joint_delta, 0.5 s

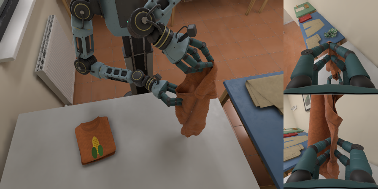R joints 11 21 -54 108 128 15 -17, 481 83 1126, 74 67 4, 67 -74 -1, 0, tips 19 -1 131, 19 15 130, -19 13 131, -19 -3 131. L joints 136 -2 -121 84 95 -108 -156, 509 111 1361, 40 75 -52, 82 -55 -17, 0, tips 19 4 132, 19 -11 132, -19 -7 132, -19 7 132. Torso joints 875. Base. Camera 810 -125 1753, -53 7 -84, 23 97 -6

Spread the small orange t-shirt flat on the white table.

R542580522500517357528500t500526481i500461473m500460472r500536468 L500534517504518511521500t500471479i500541469m500540468r500460468 B500500500
